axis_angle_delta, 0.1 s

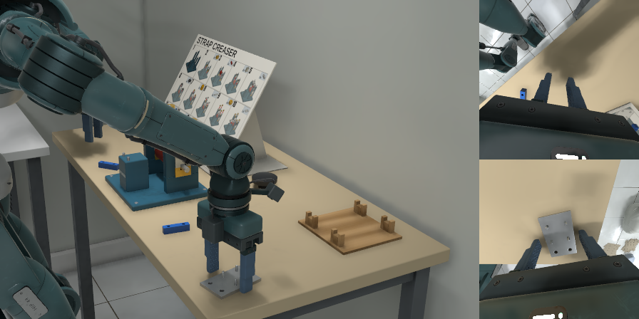R 290 -511 18, 0 0 -100, 23 -97 0, 74. L 275 206 49, -1 0 -100, 77 64 -1, 30. Base. Camera -147 -1340 576, 45 82 -35, 88 -48 1

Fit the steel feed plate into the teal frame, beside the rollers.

right position: 0.0 0.0 -0.6; rotation: -0.31 -0.91 -0.28 0.1
left position: 0.0 0.0 0.0
